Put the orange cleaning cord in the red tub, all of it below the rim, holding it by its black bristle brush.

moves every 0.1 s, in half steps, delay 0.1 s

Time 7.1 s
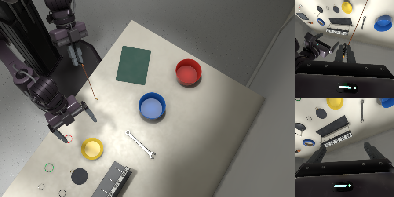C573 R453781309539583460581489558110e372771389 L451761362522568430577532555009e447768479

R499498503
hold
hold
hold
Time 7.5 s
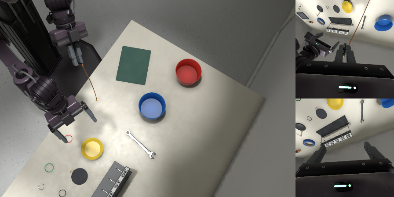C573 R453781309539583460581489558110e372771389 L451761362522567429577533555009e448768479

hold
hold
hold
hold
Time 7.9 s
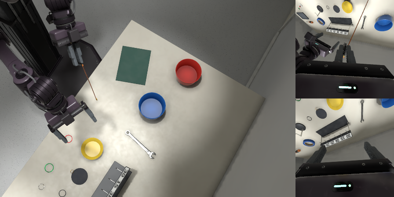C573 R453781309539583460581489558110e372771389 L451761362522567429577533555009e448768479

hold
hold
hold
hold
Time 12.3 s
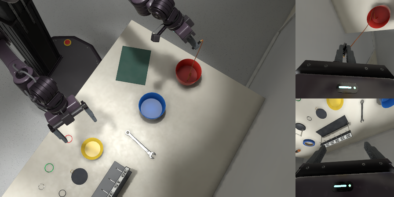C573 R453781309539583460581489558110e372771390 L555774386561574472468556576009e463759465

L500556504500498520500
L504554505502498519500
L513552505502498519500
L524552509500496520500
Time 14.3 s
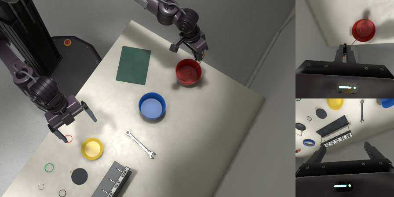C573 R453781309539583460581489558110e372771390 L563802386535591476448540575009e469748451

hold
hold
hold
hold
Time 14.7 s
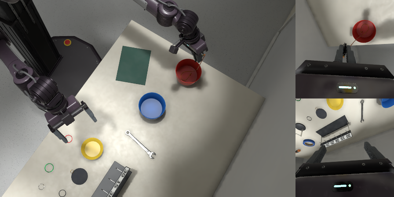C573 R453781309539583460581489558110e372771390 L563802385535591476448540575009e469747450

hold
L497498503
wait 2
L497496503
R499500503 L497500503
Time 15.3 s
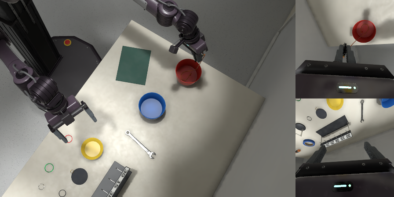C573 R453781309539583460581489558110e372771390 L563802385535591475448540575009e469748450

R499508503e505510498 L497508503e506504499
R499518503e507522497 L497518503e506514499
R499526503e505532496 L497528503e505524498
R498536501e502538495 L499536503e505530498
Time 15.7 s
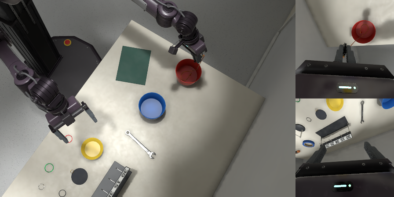C573 R453784309540583460581489558110e373773390 L563805386535591476448540575009e469750451

R498544501e498542496 L499544503e505534498
R496548502e496542495 L499546503e505534498
R497546503e498540495 L497544503e505534496
R499540503e501540493 L497540503e505532496
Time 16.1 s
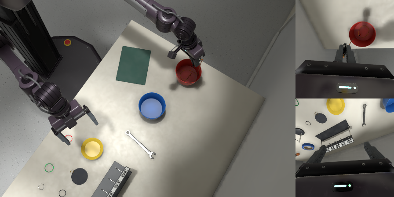C573 R453795309539583460581489558110e372782390 L563815386534591476448540575009e469759451

R499538503e502540495 L496538502e505532498
R499536503e504540494 L498534501e505532498
R499536503e504540494 L499536503e505534498
R499538503e502540495 L497538503e505534498
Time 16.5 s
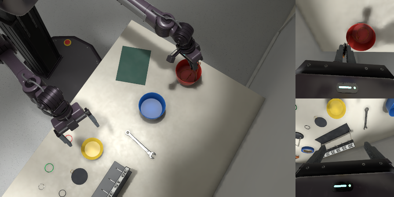C573 R453804309539583460581489558110e372791390 L563824385535591476448540575009e469767451

R499538503e502540495 L497538503e505534498
R499538503e504540494 L499538503e505534498
R499536503e504542494 L499536503e505534498
R499536503e504542494 L497536503e505536498
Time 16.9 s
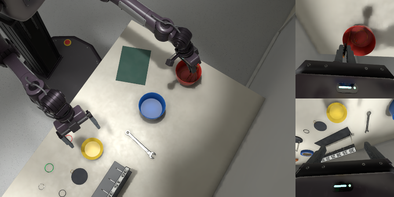C573 R453813309539583460581489558110e372800390 L563833385535591476448540575009e469776451

R499538503e504542494 L497538503e505534498
R498538501e504540494 L499538503e505534498
R498540501e502540495 L499538503e505534498
R499540503e503540497 L499540503e505534498
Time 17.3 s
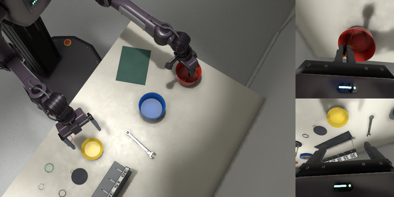C573 R453821309539583460581489558110e372809390 L563842385535591476448540575009e469785451

R499538503e503540497 L497538503e505534498
R499536503e504540494 L497536503e505534496
R497538503e502540495 L497536503e505534496
R496534502e504540494 L498534501e505534498
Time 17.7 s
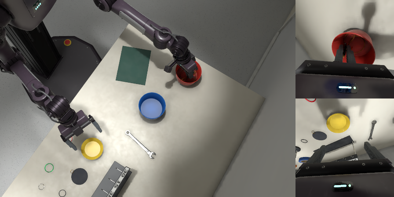C573 R453831309539583460581489558110e372818390 L563851386534591476448540575009e469794451

R499526503e511540495 L498526501e505534498
R501516502e511530495 L499516503e505524498
hold
hold
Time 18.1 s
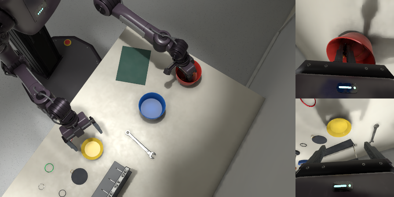C573 R453836309540583460581489558110e373826390 L563857385534591476448540575009e469803451

hold
hold
R498500501
hold
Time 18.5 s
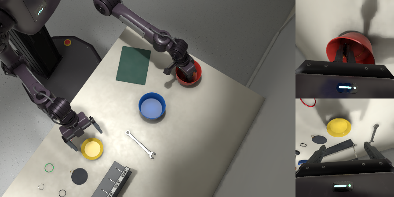C573 R453836309540583460581489558110e373826390 L563857386535591476448540575009e469803451

L499498503500500500513
hold
hold
hold
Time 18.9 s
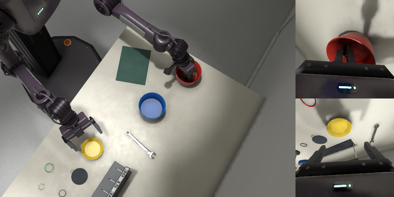C573 R453836309539583460581489558110e372826389 L563857386534591476448540575009e469803451

hold
hold
L496494502
L495484502
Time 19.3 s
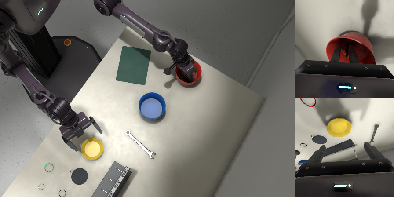C573 R453836309539583460581489558110e372826389 L563856386534591476448540575022e469803451

L493468505
L492450508
L488432512500500500513
L481418517
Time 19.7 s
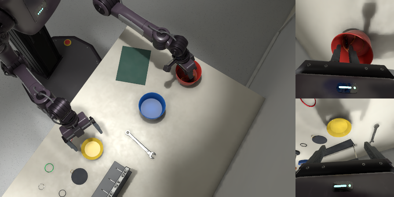C573 R453836309539583460581489558110e372826389 L562848386535591476448540575022e468804451

L476414519500500500540
L471414524500500500540
L471420524501500502540
L472434521501498502540
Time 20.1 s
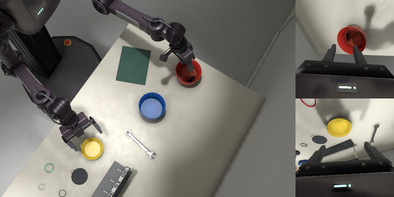C573 R453836309539583460581489558110e373826389 L556829390535590475448541575056e467807454

L477450517500500500540
L484466513500500500540
L491480508501500502540
L495492504500500500540
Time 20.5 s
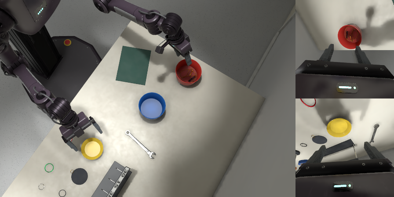C573 R453836309539583460581489558110e373826389 L552819393535591475448540575062e468808457

L499498503500500500540
L499500503500500500540
L499498503500500500528
hold
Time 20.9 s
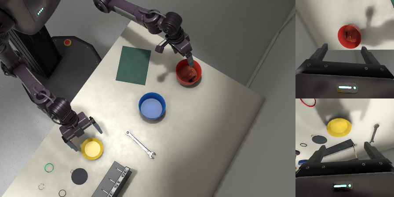C573 R453836309539583460581489558110e372826389 L552819394534591476448540575102e468807457

hold
hold
hold
hold
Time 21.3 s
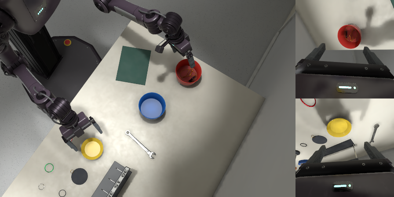C573 R453836309539583460581489558110e372826389 L552819394534591476448540575110e468807457

hold
hold
hold
hold
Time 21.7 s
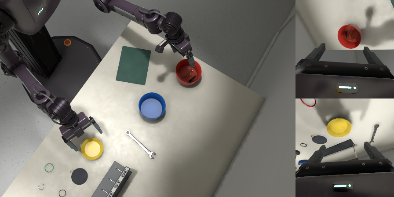C573 R453836309539583460581489558110e372826389 L552819394534591476448540575110e468807457

hold
hold
hold
hold
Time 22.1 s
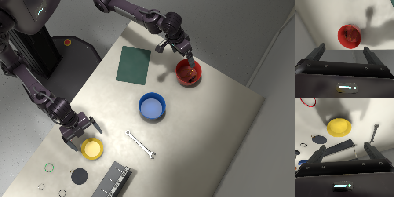C573 R453836309539583460581489558110e372826389 L552819394534591476448540575110e468807457

done
